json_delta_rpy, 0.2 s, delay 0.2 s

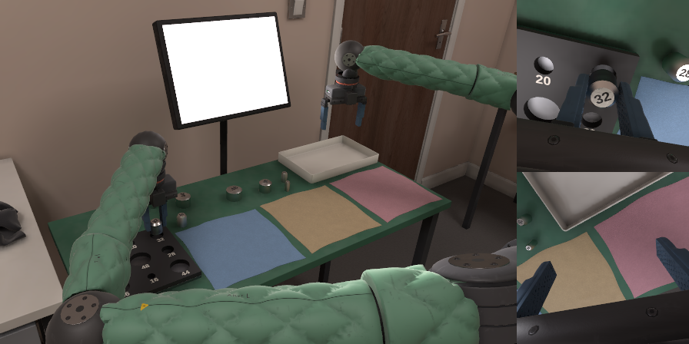R 893 30 202, 0 0 -100, 0 -100 0, 110. L 721 626 55, 0 0 -100, 26 -97 0, 31. Base. Camera -249 696 727, 83 -29 -48, -31 -95 4

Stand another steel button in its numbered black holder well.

{"left": {"position": {"x": 0.0, "y": 0.6, "z": -3.5}, "grip": 0.20}}
